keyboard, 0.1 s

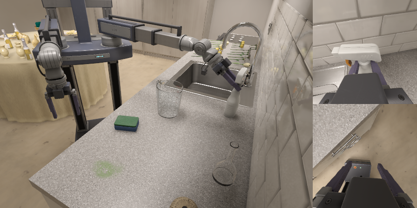R -370 466 622, 0 100 0, -95 0 -30, 80. L 373 366 711, 68 58 -46, -56 0 -83, 33. Camera 519, 1 55 84, 100 -2 0

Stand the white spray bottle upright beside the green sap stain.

L> a2 r3 w2 l1 x8
